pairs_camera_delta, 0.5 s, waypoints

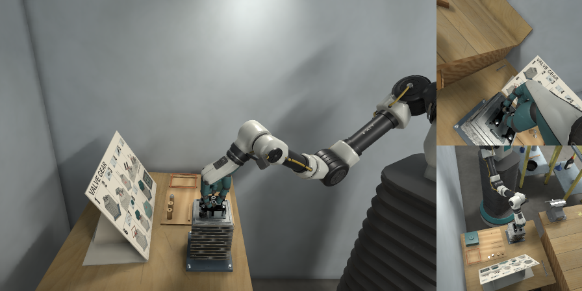R -13 162 779, -9 89 44, -95 6 -32, 8, tips 11 31 125, 21 62 126, 7 45 70, -10 41 62, -22 41 55. Base. Camera 698, 8 -90 -43

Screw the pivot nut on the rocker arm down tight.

position x=+0 y=+0 z=+0 rotation rx=-0.2 ry=+0.2 rz=-0.6 grip=-8 thumb thumb_x=+3 thumb_y=+18 thumb_z=-2 index index_x=+0 index_y=-18 index_z=-4 middle middle_x=+0 middle_y=+0 middle_z=-1 ring ring_x=+0 ring_y=+0 ring_z=-1 little little_x=+0 little_y=+0 little_z=+0 | base forward=+0 left=+0 turn_left=+0.0
